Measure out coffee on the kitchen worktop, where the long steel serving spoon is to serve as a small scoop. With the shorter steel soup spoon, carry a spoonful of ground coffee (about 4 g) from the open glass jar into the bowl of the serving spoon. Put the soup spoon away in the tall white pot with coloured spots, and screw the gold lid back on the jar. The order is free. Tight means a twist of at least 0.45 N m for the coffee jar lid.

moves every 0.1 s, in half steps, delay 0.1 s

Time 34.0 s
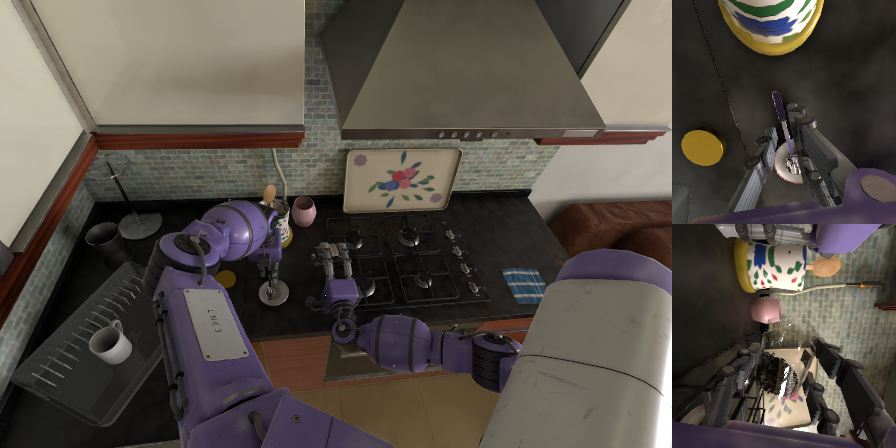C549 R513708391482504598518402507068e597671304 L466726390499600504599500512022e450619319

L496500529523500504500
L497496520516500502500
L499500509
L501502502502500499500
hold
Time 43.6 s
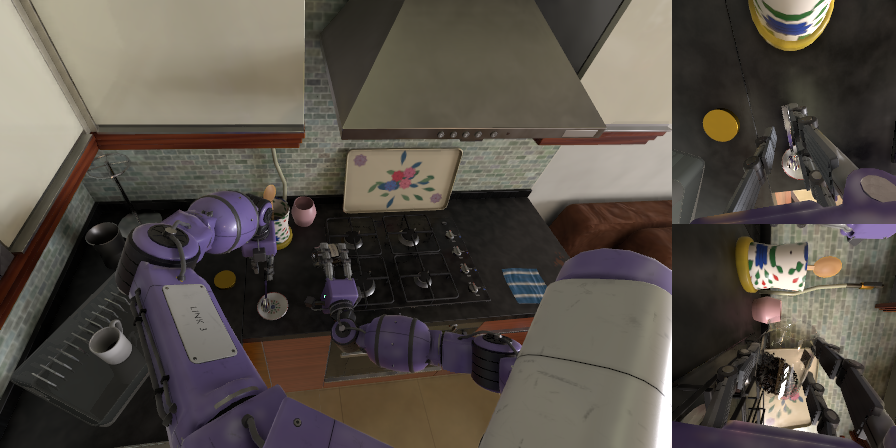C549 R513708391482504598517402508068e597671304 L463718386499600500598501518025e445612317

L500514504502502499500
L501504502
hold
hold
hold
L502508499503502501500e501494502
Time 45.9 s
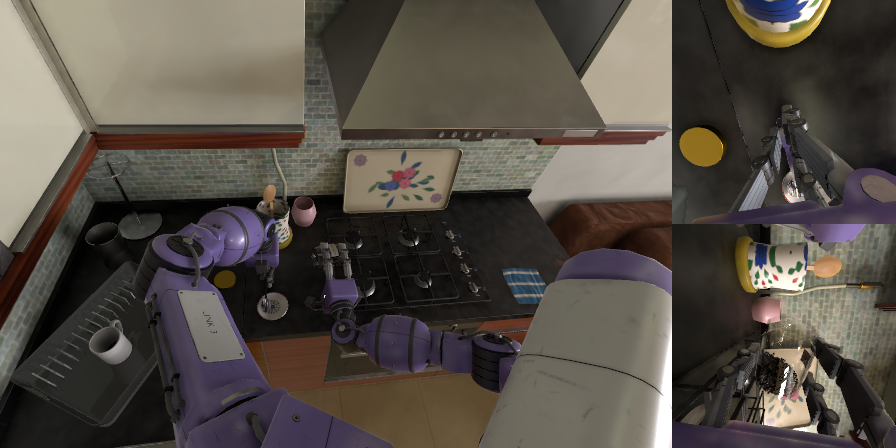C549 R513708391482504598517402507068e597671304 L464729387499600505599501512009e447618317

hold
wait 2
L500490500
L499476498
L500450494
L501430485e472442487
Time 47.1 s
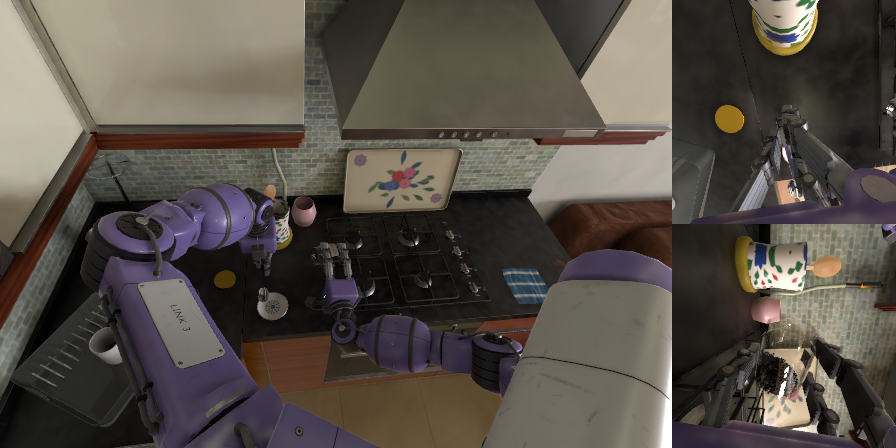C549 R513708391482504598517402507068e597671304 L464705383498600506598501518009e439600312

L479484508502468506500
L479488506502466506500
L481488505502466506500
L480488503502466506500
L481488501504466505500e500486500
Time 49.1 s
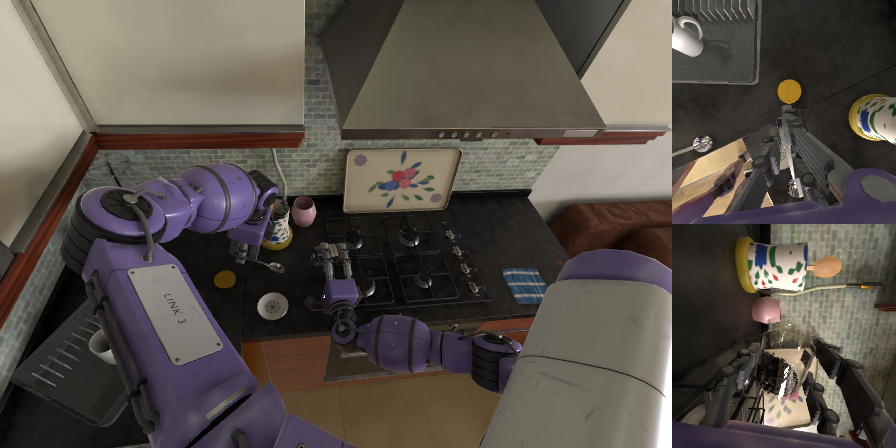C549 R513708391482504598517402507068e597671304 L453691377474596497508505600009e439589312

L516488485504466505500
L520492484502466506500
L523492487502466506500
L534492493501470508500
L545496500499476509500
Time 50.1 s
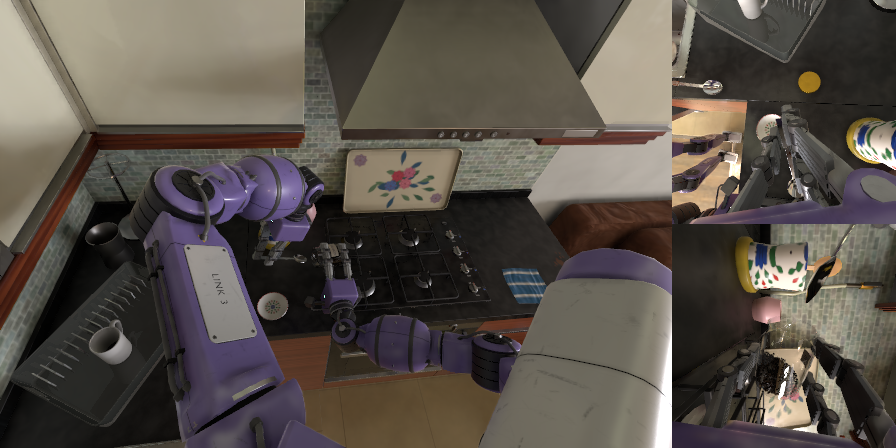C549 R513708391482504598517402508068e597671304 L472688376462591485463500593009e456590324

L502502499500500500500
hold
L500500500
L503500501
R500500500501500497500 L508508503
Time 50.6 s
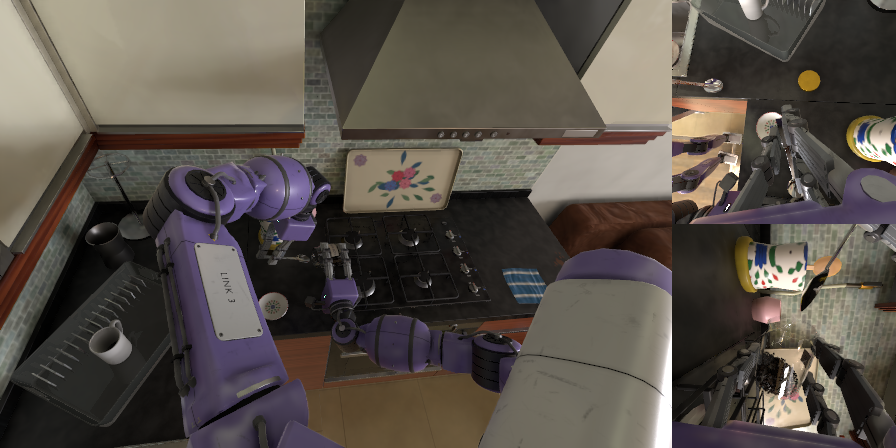C549 R513708391482504598517402507068e597671304 L473689376461591484463500593009e458590325

L515516505501500497500
R500500500502500495500 L525528510
R500498500502500495500 L533532513503500497500
R500500500502500495500 L533534513503500497500
R500498500502500495500 L528528513502500495500
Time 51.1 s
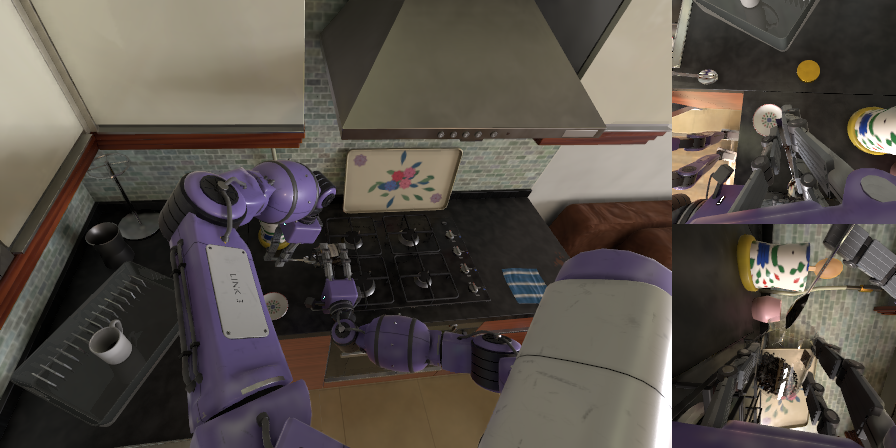C549 R513708391483504598514401506068e597671304 L479694378463591485462500593009e462595327

L526524512502500495500
L525520510504500494500
L523516509505500492500e507504502
L521514509505500490500
L521512509505500490500
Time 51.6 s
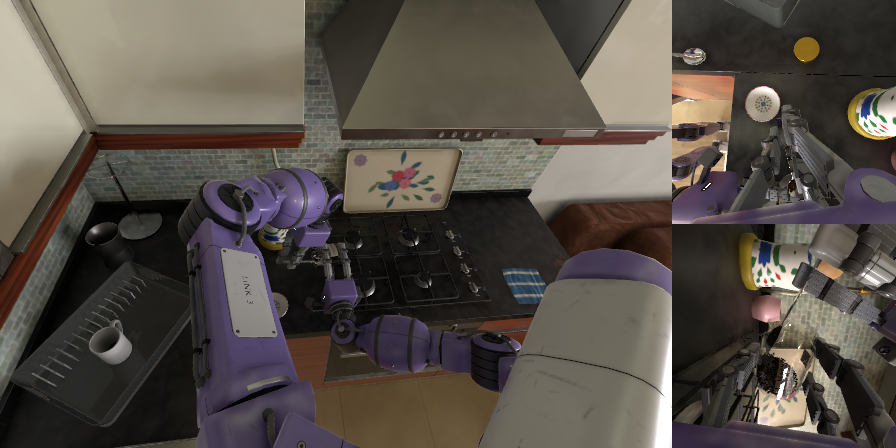C549 R513708391483503598512401505068e596671304 L486701381468594487462500593009e466600329

R499502498 L519514505505502490500
L518512508505502490500
L515510507504500488500
L515512505505500485500
L510514503507500485500
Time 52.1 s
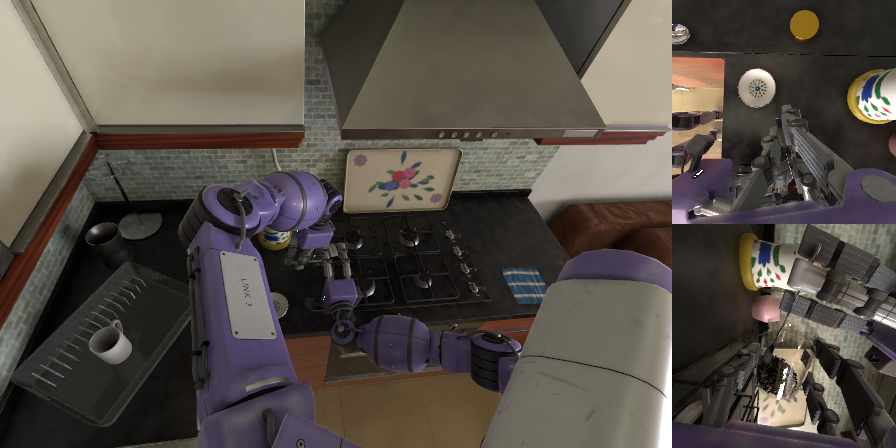C549 R513708391483503598512401505068e596671304 L491704384477597491463500593009e465602328

L503514501508500482500
L497512499509500479500
L497512499509500477500
L497514499509500477500
L498512501509500477500
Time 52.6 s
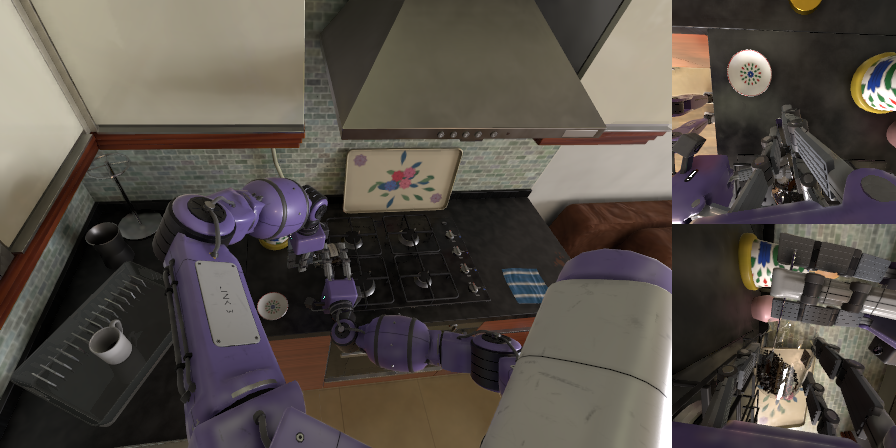C549 R513708391483503598512401505068e596671304 L492708384494600498463500593009e456604324

L499510498509500477500
L500508500509500477500e466506479
L500506500509500479500e469506480
L495504498507500485500
L487502494505500490500
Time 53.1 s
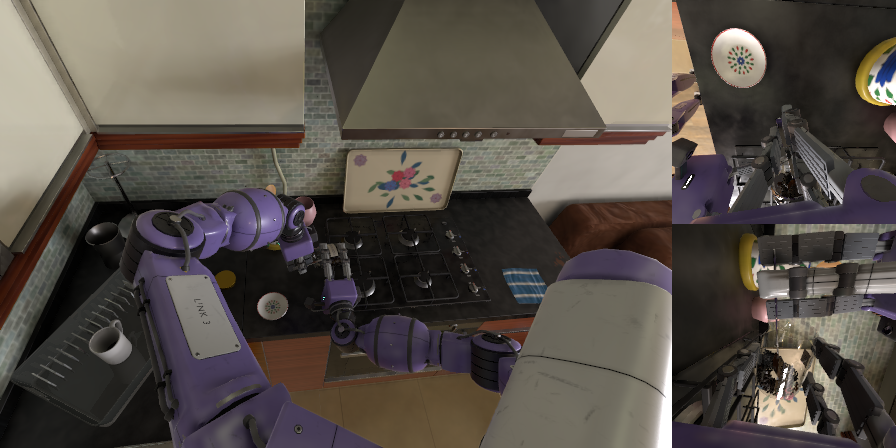C549 R513708391483503598512401505068e596671304 L492711384515599506463500593009e446606318

L477498490
L469496486
L467494487499500503500
L467494487497500503500
L467494487497500503500
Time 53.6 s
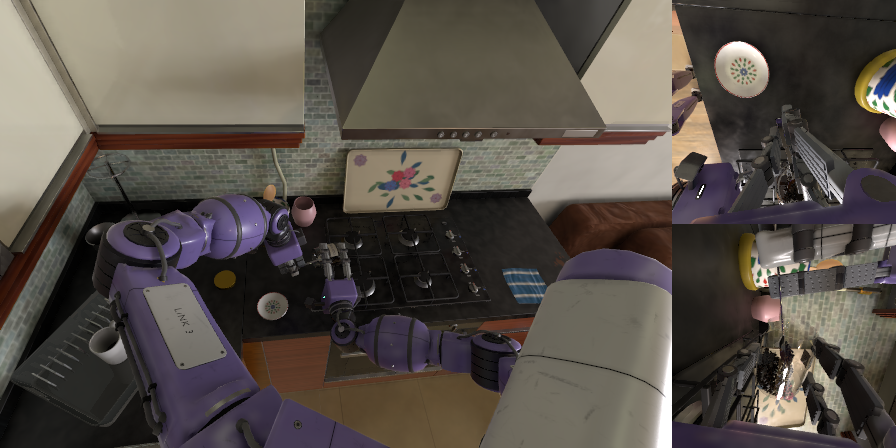C549 R513708391483503598512401505068e596671304 L485710381518598508463499593009e439606313

L465494486
L466494485500500504500
L466494485498500505500
L469492486496500506500e491484493
L467492487496498506500e493482492
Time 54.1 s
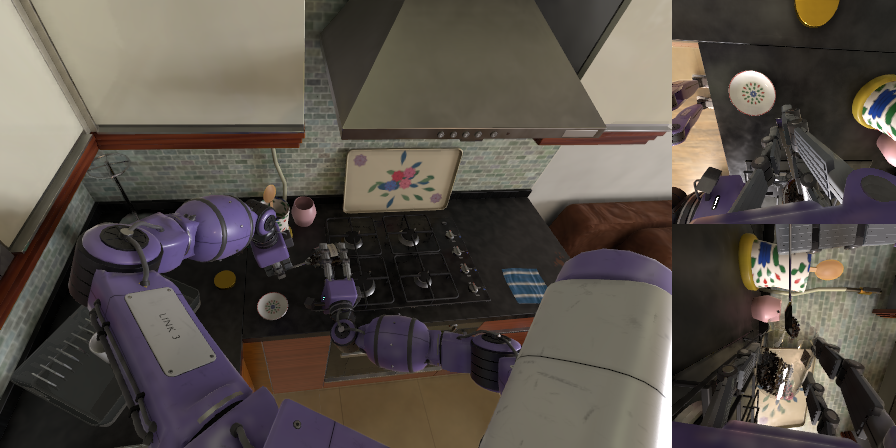C549 R513708391483503598512401505068e596671304 L476709377515599506463500593009e435604309

L472490489498500507500
L477490491498500507500
L489498494
hold
hold
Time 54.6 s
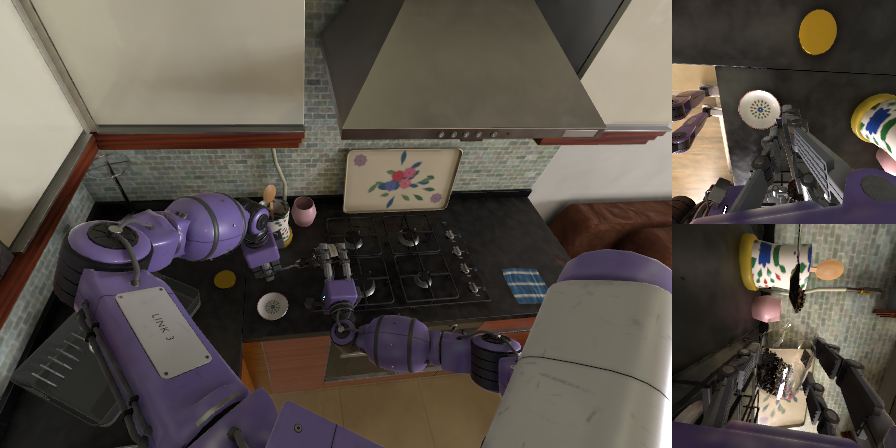C549 R513708391483503598512401505068e596671304 L469707375509599504462500593009e433600308

L500498500
hold
L500498500
R500500500
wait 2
Le497510497
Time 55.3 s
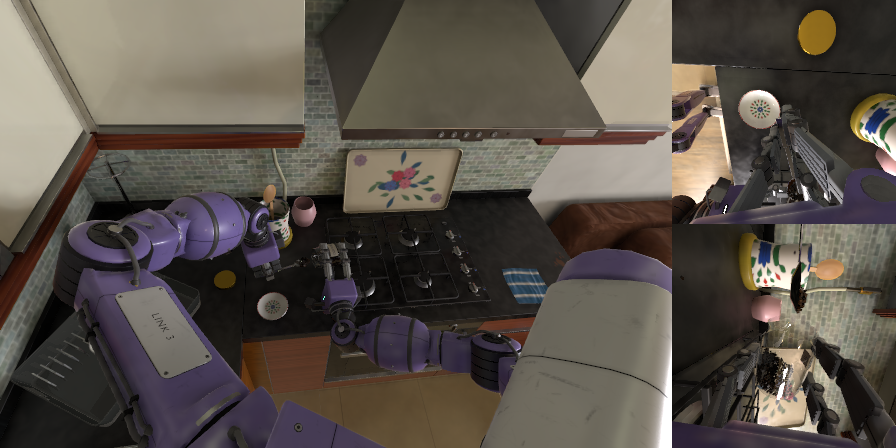C549 R513708391483503598512401505068e596671304 L469706375509599504462500593009e433600308

Le489526489
Le482540481
Le485546482
Le486546480
Le491546482
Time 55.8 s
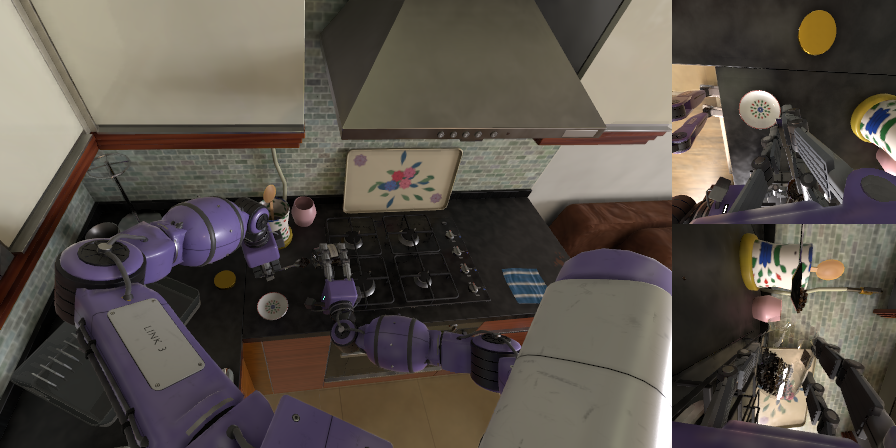C549 R513708391483503598512401505068e596671304 L469707375509600504462500593009e430608304

Le494548483
Le495548482
L500500500e498550484
Le501552485
Le502554484
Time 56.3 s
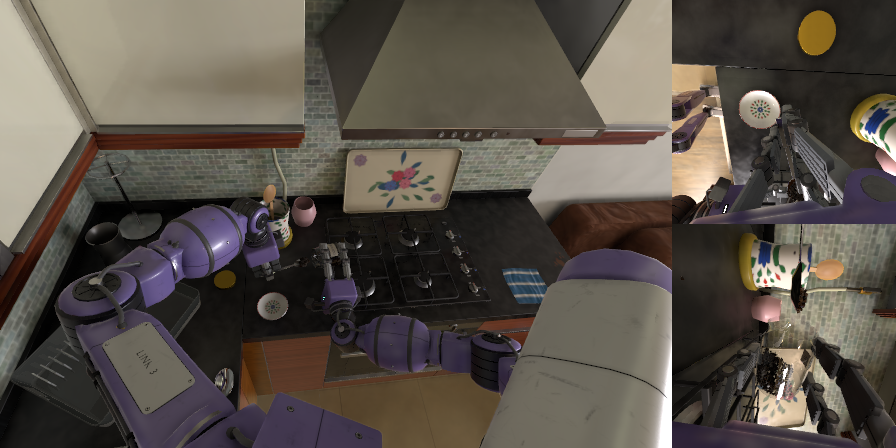C549 R513708391483503598512401505068e596671304 L469706375509599504462500593009e429621300

Le507554485
Le511554485
Le514556486
Le517558487
Le519552488
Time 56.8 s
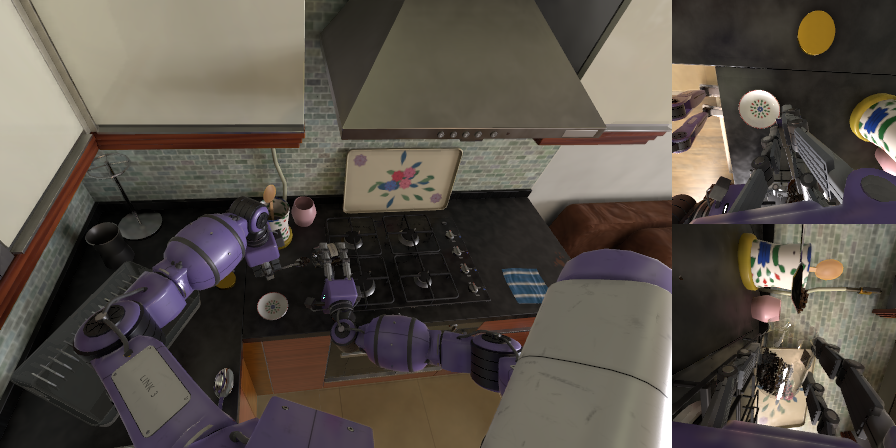C549 R513708391483503598512401505068e596671304 L469706375509599504462500593009e431636295

hold
hold
hold
L499498496500498500500
L495494493500496500500
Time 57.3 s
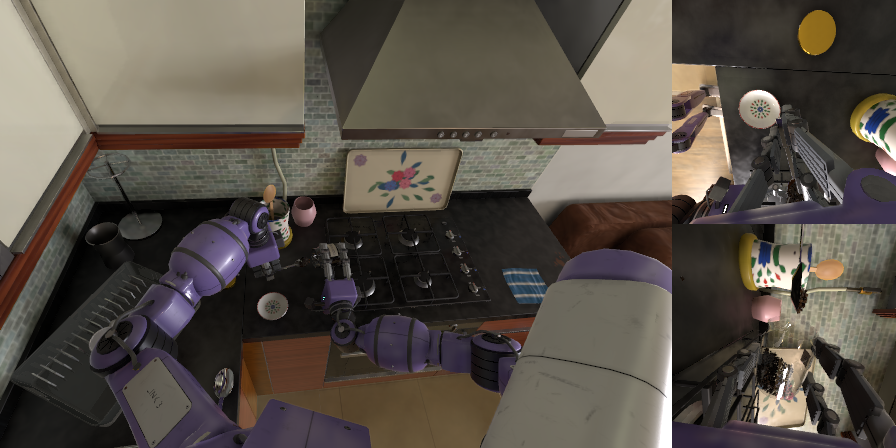C549 R513708391483503598512401505068e596671304 L469706375509599504462500593009e433642294

L492490486500490500500
L491486478500484500500
L489482470500480500500
L486480465499476498500
R497500499498500505500 L490486457499472498500
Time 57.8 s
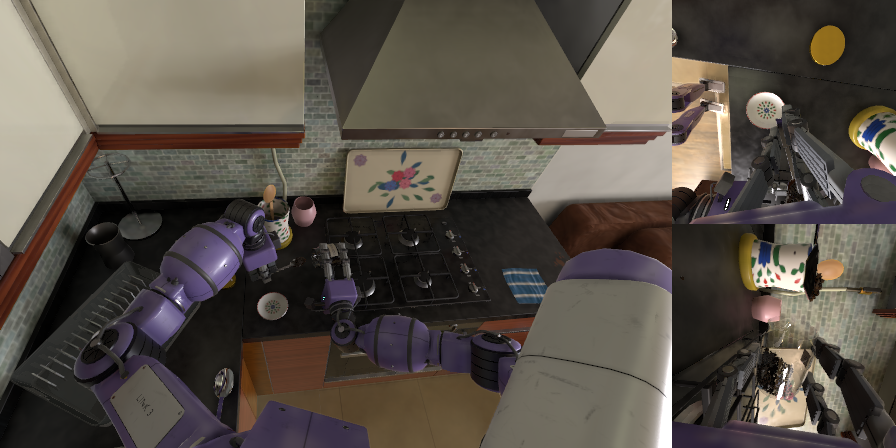C549 R513708391483503598512401505068e596671304 L467703370508600505452499588009e429641289

R493504498495500510500 L494494451499470498500
R487506499492500518500 L498504443497470499500
R482508498490500525500 L499510441497470499500
R480510499488500530500 L501512442498470501500
R480510497487500533500 L506514442498470501500
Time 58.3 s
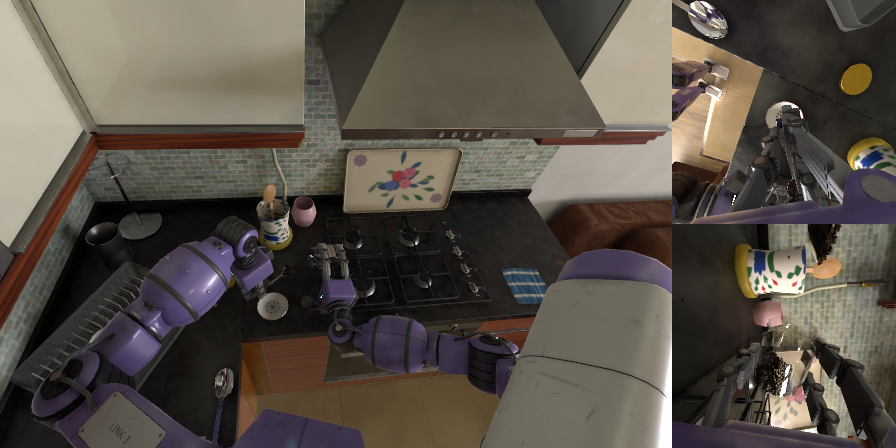C549 R511709391482506598525404511068e594672303 L466702356508599507429500571009e422641277

R478510498488500535500 L506514442499470498500
R478510500487502533500 L506514442499468498500
R478510498487500533500 L508514443497468499500
R478510498487500533500 L510514447497470499500
R480510497487500533500 L509514451498470501500
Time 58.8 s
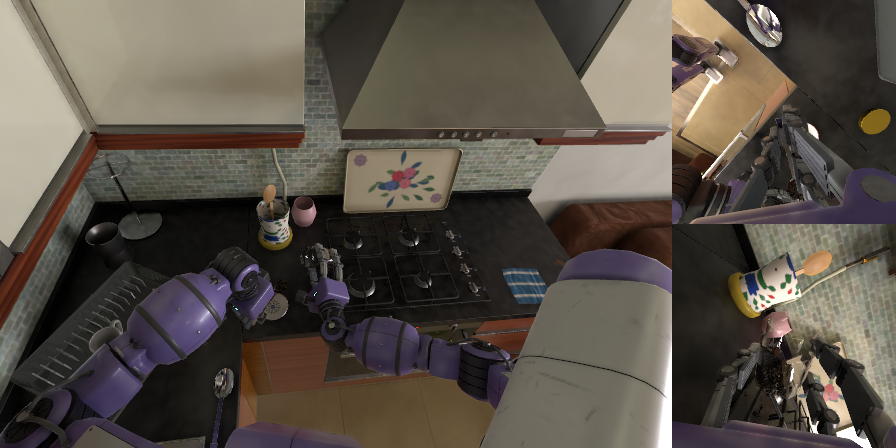C549 R505712391480512597554419522068e590674300 L467706340506600508411501546009e418642265

R478508498487500533500 L509514451498468501500
R480510497489500532500 L512514453497468499500e502520465
R480510497489500532500 L513514455497470499500
R478510498487500533500 L513514456498470501500
R478508500487502533500 L512512459500468500500
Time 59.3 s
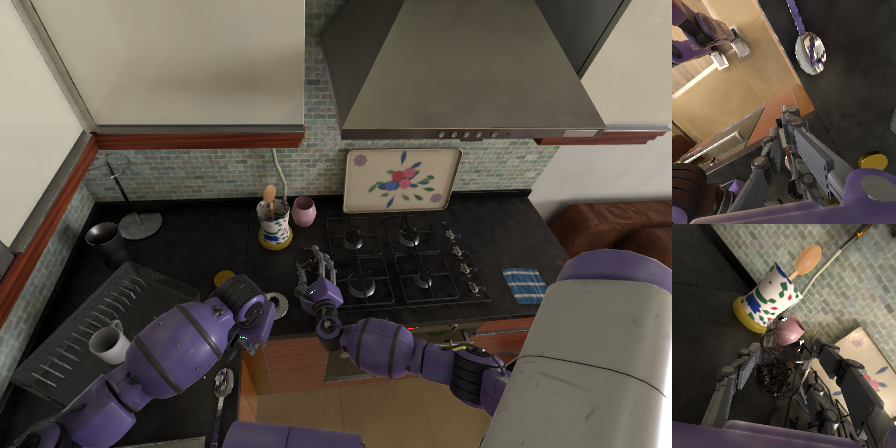C549 R499715390475517595576443530068e586676298 L470710327503600508402502518009e417646255

R478510498487500533500 L512514459500468500500
R477510496487500533500 L511514462498470501500
R480512497487500533500 L512514465497470499500
R482516498487500533500 L513514467497470499500
R489524498487500533500 L511514468498470501500
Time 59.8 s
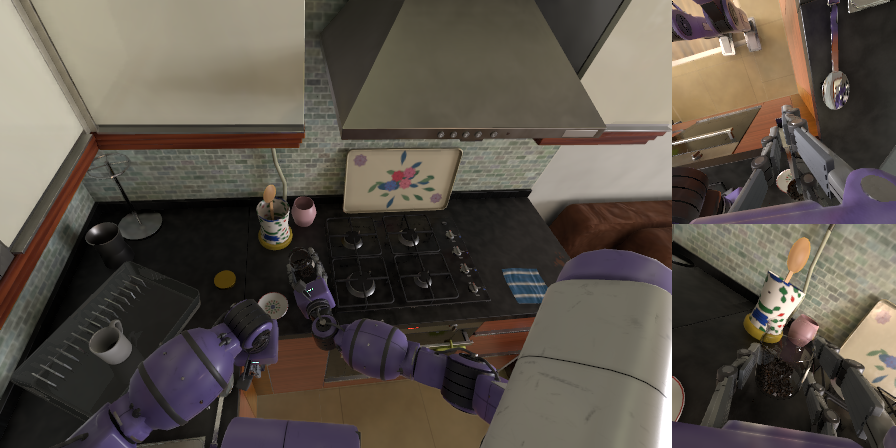C549 R493718390470520593590474535068e581677296 L473714316501600508401502488009e419651247

R493532498488500530500 L510512470500468500500
R497532499491500523500 L511514472500468500500
R499526498494500513500 L512514474500470500500
R500520500 L510514477498470501500
R500514500 L509512479498468501500
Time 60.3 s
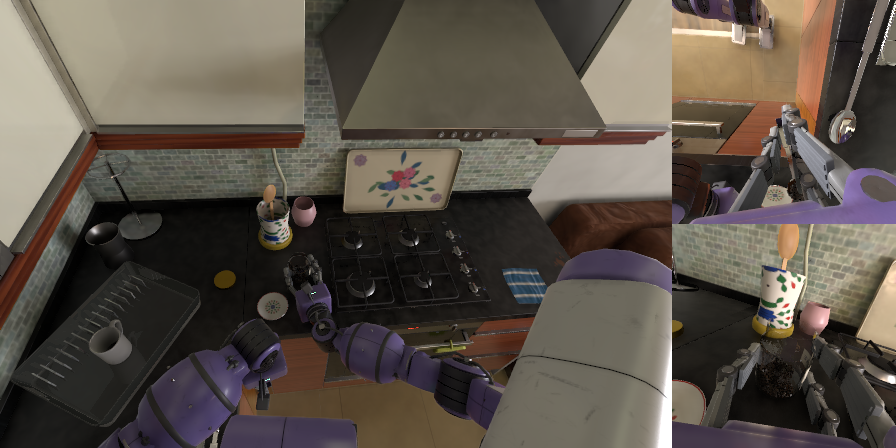C549 R491726389465521591593499536068e578677294 L476718308498600507409501459009e422658240

L507514480499468498500
L504514483500470500500
L505514485498470501500
L506514487498470501500
L500514489500468500500
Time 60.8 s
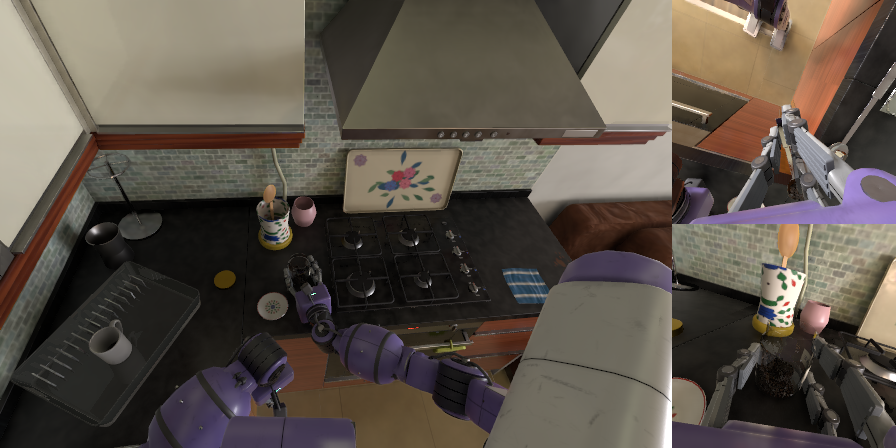C549 R491726389465520592593499536068e577677294 L479721302497600505425501434009e428664234

L500514489500468500500
L498514490500470500500
L497512493498470501500
L495512493498470501500
L494512496500472500500
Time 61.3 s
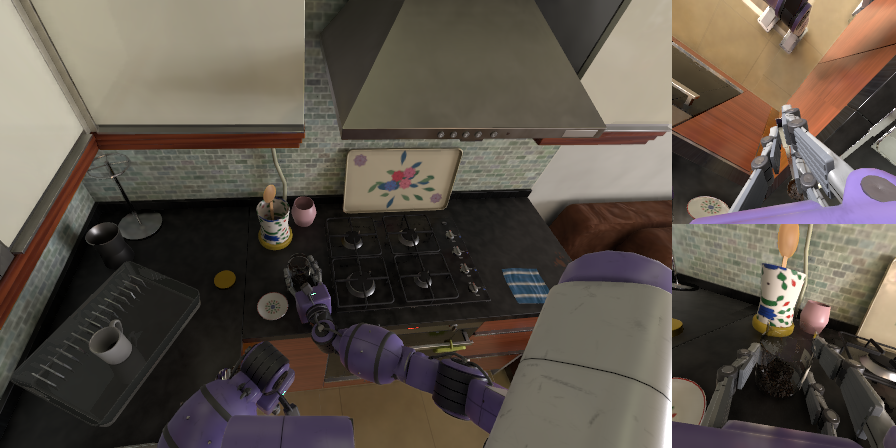C549 R491726389465520592593499536068e577677294 L479725299495600503448500415009e433670228

L494510496500478500500
L495508498500482500500
L496506500500488500500
L496504501500494500500
hold
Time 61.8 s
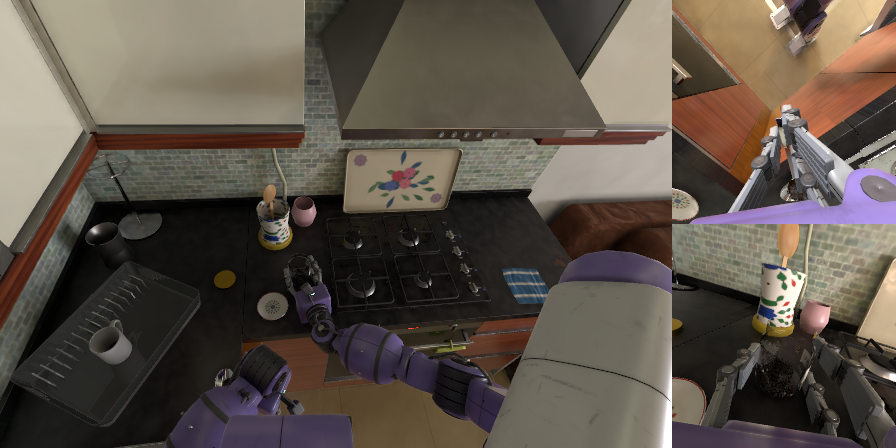C549 R491726389465520592593499536068e577677294 L477728297495600502466500406009e437673225

hold
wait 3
L500500504500498500500
L500502504
hold
hold
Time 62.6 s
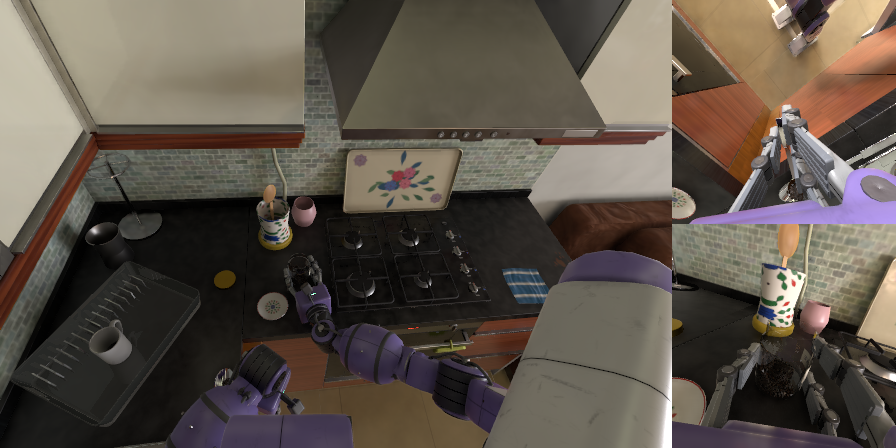C549 R491726389465520592593499536068e577677294 L477728298495600502467500405009e438673225

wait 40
L500496504499498496500
L500492506496496491500
L500486511496492484500
L499482515496490478500
L498480518494488474500e495498504
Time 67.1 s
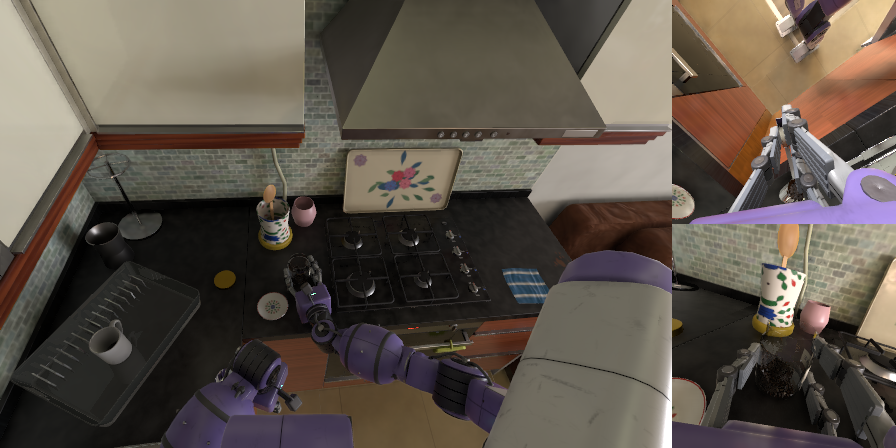C549 R491726389465520592593499536068e577677294 L477726299502600500471501404009e438673225

L498478518494488474500
L496478519494488474500
L494478517494486474500
L490480519497486475500
L490480519497484475500
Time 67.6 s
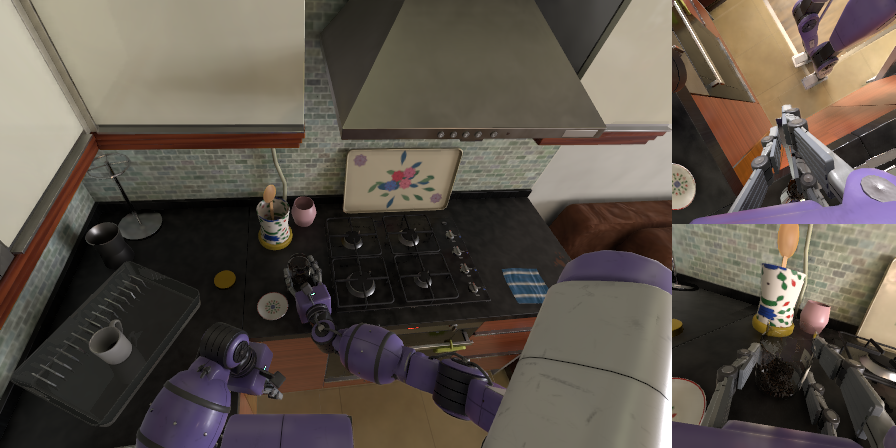C549 R491726389465520592593499536068e577677294 L477720303527596496483501402009e437673226

L490482519497484475500
L488482520499484475500
L486482518501482476500
L485482516501480476500
L485482516501480476500
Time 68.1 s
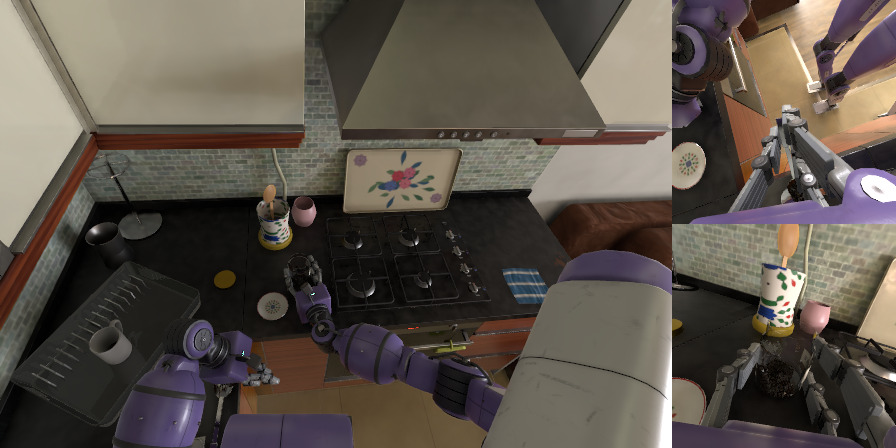C549 R491726389465520592593499536068e577677294 L474714308549587501499502400009e439675225

L483482517502480478500
L480484516502482478500
L480486514503482475500
L476486511505482474500
L476484509506482476500
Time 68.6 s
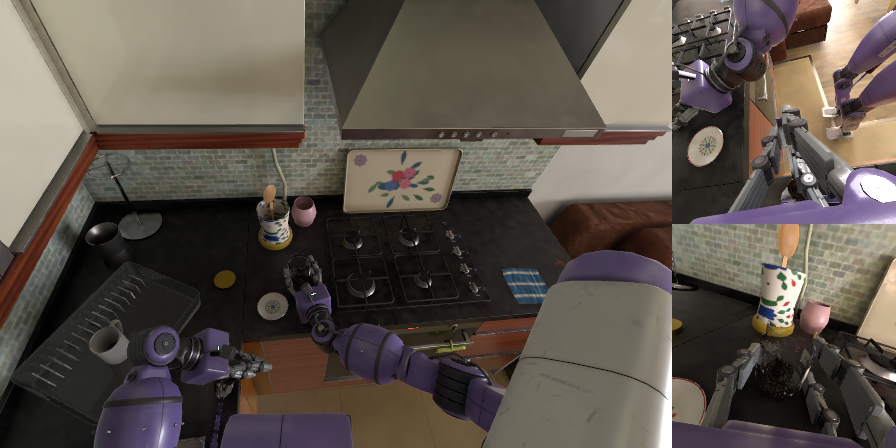C549 R491726389465520592593499536068e577677294 L470710312565575512516503401009e443677222

L474486506508482476500
L474486504509482473500
L473488502509484473500
L472488500512484474500
L471490496513484473500
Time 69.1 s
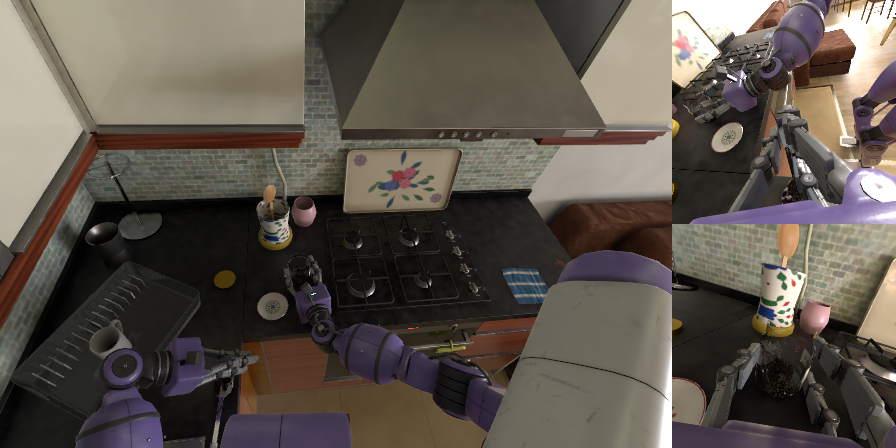C549 R491726389465520592593499536068e577677294 L462705313579553531535503406009e448679218

L469492492513486473500
L469492491513486473500
L469494491515484473500
L470496490515484473500
L470498488515486473500
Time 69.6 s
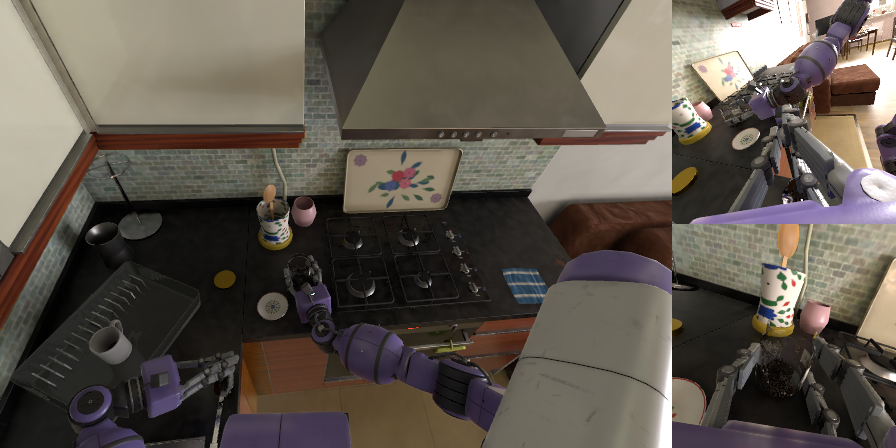C549 R491726389465520592593499536068e577677294 L454702311583526548549505413009e454682215

L470500488515486473500
L472502487513486473500
L473504487513486473500
L475504486512488476500
L481504490510490481500
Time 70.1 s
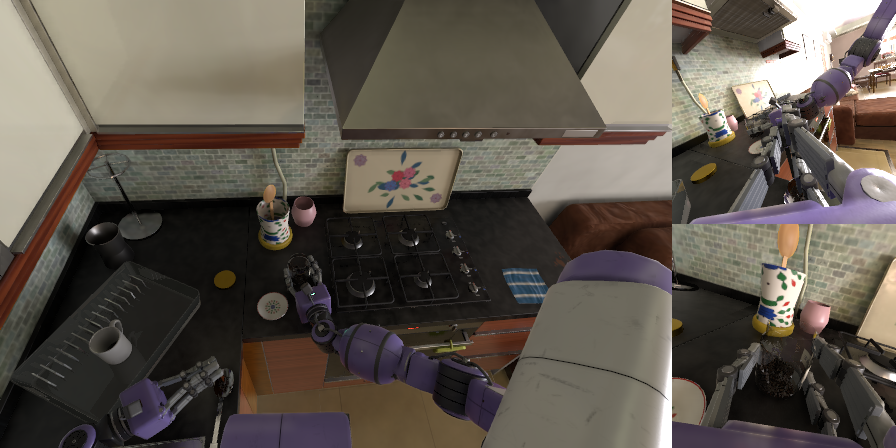C549 R491726389465520592593499536068e577677294 L446702307579497561561502421009e459685216

L488504496506494489500
L496504500502498495500
L498500501
L498492501
L499482503
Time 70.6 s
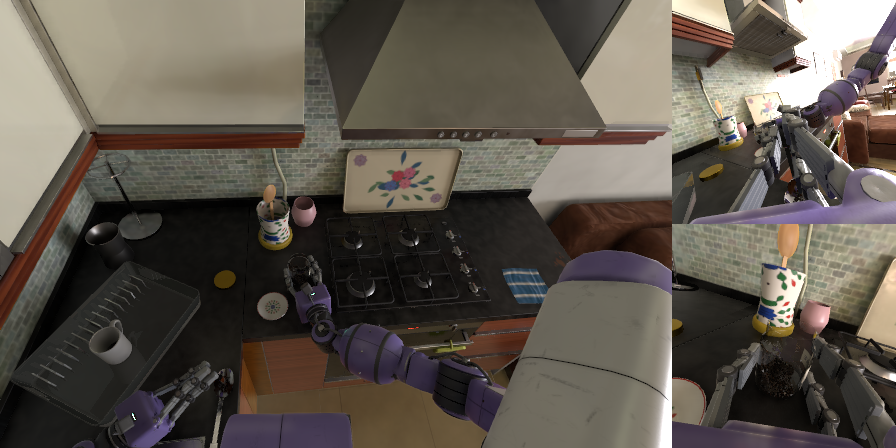C549 R491726389465520592593499536068e577677294 L443703305575486565565500424009e461686217

L499464503e508500493
L499450503
L499442503
L500444500
L498458501
